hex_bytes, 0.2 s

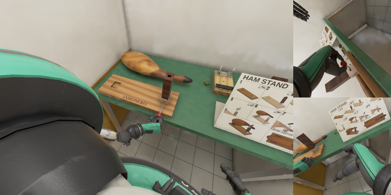R 230 502 24, -54 45 71, 79 -1 61, 96, tips 15 -12 123, 21 106 124, 4 106 125, -13 107 122, -28 104 102. L 48 543 302, 37 20 91, -90 -17 40, 8, tips 15 -32 124, 15 -64 125, 6 -45 63, -10 -43 56, -22 -42 51. Base. Head 37 49. Camera 600, -2 78 63, 100 3 0

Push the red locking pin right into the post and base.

8008008008008008000008008008008008008008008008008008008008008008007FD81982F8127A57EEFFF800800800800800800800800800800800800800800800800800800800800
